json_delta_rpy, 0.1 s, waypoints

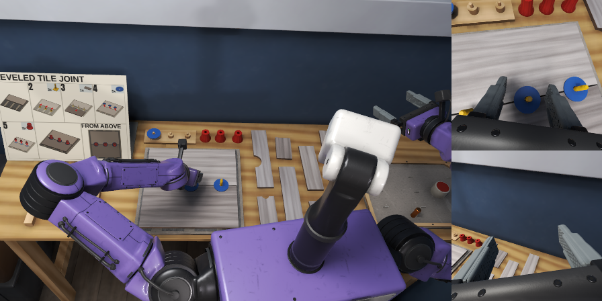R 415 -375 393, 94 16 -29, 22 -95 21, 94. L 493 166 75, 52 -29 -80, -49 -87 -1, 60. Base. Camera -183 236 1048, 60 -16 -78, -19 -98 6

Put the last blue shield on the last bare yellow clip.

{"right": {"position": {"x": 1.0, "y": 0.5, "z": -1.0}}, "left": {"position": {"x": 78.1, "y": 36.0, "z": 10.0}, "rotation": {"roll": -0.5, "pitch": -0.2, "yaw": 10.1}, "grip": 0.65}, "base": {"forward": 0.3, "left": 0.0, "turn_left": 0.0}}
